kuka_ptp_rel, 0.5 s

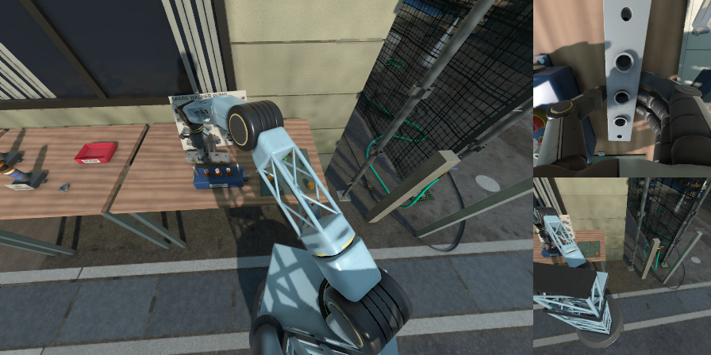R joints -46 62 16 56 -15 64 50, 597 706 871, -1 0 -100, 98 18 -1, 43, tips 0 -34 175, 30 32 178, 0 32 178, -30 32 178. Torso joints 485. Base. Camera 12 223 1625, 56 13 -82, 23 -97 0

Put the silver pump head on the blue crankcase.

PTP_REL {A1 1.48, A2 -10.66, A3 0.89, A4 12.36, A5 0.61, A6 -1.65, A7 -0.91}
GRIP(28.2)
